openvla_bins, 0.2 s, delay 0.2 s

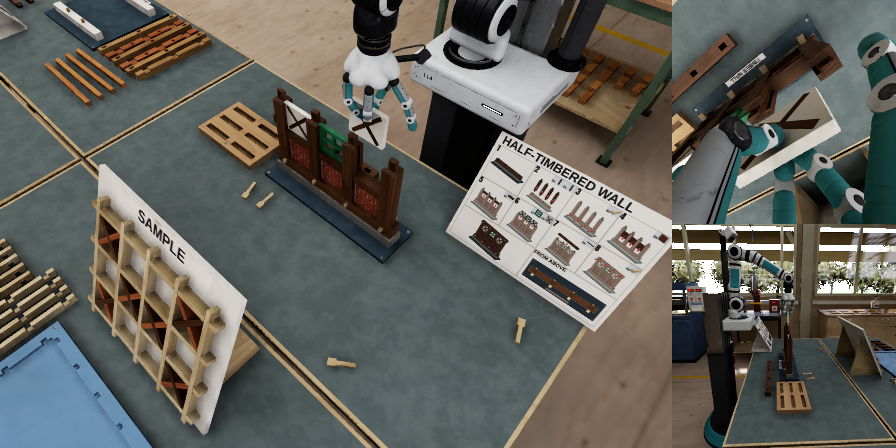R 67 -230 926, 0 58 82, -69 59 -42, 9, tips 0 -13 146, 90 -30 145, 7 10 146, -7 10 146, -90 -29 145. Base. Camera 1007, -1 -59 -81

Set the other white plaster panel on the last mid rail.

128 132 132 128 128 128 0 128 128 128 128 128 128 128 128 128 128 128 128 128 128 128 128 128 128
